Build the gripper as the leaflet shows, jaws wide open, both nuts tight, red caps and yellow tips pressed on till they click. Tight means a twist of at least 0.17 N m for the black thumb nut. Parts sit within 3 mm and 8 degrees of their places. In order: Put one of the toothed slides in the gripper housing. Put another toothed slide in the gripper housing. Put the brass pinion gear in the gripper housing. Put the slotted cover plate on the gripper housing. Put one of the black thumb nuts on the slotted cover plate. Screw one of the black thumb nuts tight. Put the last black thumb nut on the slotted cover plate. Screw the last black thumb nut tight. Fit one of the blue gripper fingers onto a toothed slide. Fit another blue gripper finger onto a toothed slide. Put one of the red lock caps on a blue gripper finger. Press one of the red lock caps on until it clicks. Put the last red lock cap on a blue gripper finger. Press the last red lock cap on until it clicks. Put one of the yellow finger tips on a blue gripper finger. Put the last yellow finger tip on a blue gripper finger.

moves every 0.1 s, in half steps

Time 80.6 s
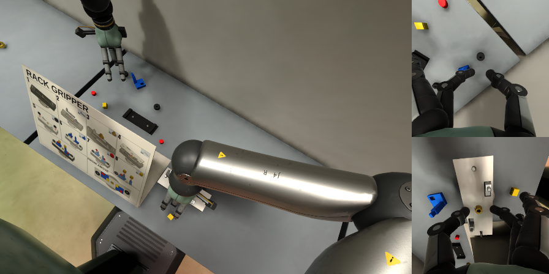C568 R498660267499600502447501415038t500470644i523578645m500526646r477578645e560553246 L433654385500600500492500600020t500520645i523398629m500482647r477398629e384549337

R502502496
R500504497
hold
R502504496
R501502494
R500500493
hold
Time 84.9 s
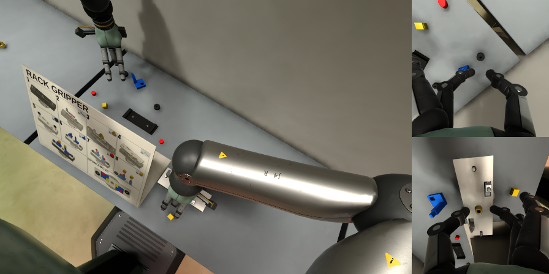C568 R498660267498600502447501415038t500470644i523578645m500526646r477578645e560554246 L433654385500600500492500600020t500520645i523398629m500482647r477398629e384549337

R503498498
R502502499
R502504499
R500506497
hold
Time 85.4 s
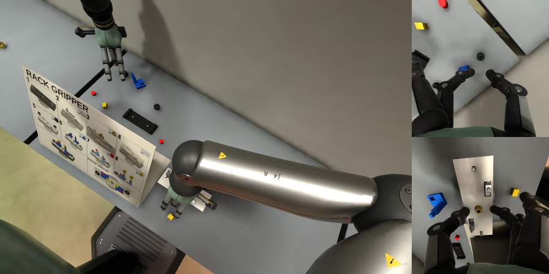C568 R498660267499600502447501415038t500470644i523578645m500526646r477578645e560554246 L433654385500600500492500600020t500520645i523398629m500482647r477398629e384549337

R502504496
R501502494
R500502493
R498498494
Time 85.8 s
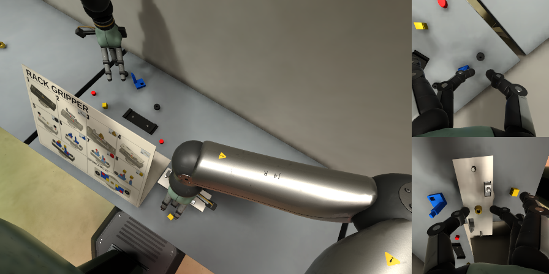C568 R498660267499600502447501415038t500470644i523578645m500526646r477578645e560554246 L433654385500600500492500600020t500520645i523398629m500482647r477398629e384549337

R497498492
hold
R496496495
R495496496
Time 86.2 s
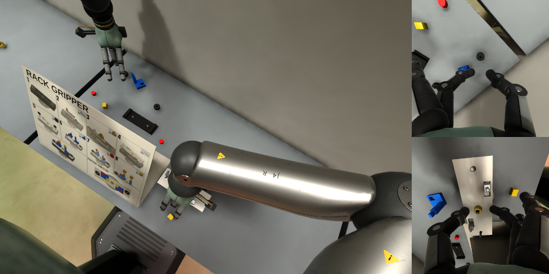C568 R497660267499600502447501415038t500470645i523578645m500525646r477578645e560554246 L433654385500600500491500600020t500520645i523398629m500482647r477398629e384549337

R496498495
R501502494
R501504494
R502504496
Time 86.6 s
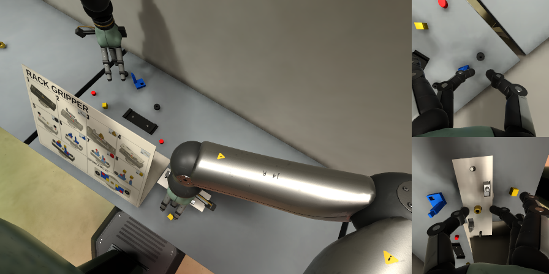C568 R497660267499600502447501415038t500470645i523578645m500525646r477578645e560554246 L433654385500600500491500600020t500520645i523398629m500482647r477398629e384549337

R500506497
hold
R500504497
R497502500
